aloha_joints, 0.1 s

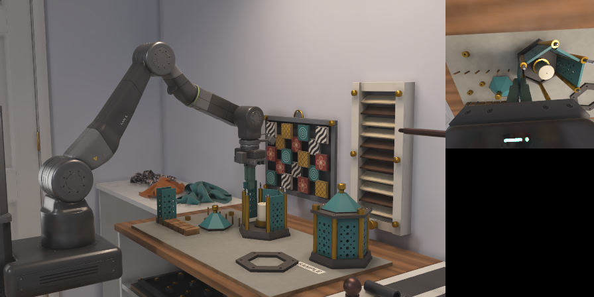R joints -4 48 65 0 67 1, 664 -19 980, 0 0 -100, 6 -100 0, 4. Torso joints 484. Base. Camera -364 -1486 1325, 53 84 -12, 85 -53 -1
[-0.078, 0.838, 1.130, -0.002, 1.174, 0.021, 0.03, 0.484, 0.000, 0.000, 0.000]

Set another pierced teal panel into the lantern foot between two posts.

[-0.073, 0.840, 1.131, -0.002, 1.171, 0.017, 0.00, 0.484, 0.000, 0.000, 0.000]
